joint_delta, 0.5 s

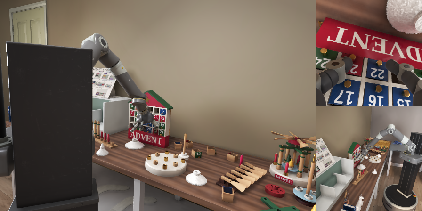R joints 23 50 -31 100 -77 -21 5, 550 -523 118, 39 -42 -82, 65 75 -7, 56, tips 0 -41 176, 30 123 159, 0 39 178, -30 123 159. Torso joints 795. Base. Camera -723 -55 517, 91 -38 -16, -37 -93 5

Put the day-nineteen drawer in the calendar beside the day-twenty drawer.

R580465490575568310291505t500497500i500502498m500502500r500502498 B500500500
